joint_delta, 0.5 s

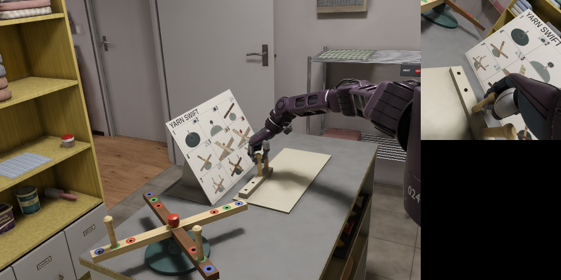R joints 120 112 -133 51 124 -49 -61, 205 -694 88, -1 0 -100, 97 -23 -1, 7, tips 13 29 104, 20 51 106, 5 48 105, -8 34 52, -17 33 47. Torso joints 741. Base. Camera 532 480 666, -13 -92 -38, -98 17 -7

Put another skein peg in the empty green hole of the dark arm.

R419508599548469489552493t501515494i498489496m500493497r500500496l500500497 B500500500
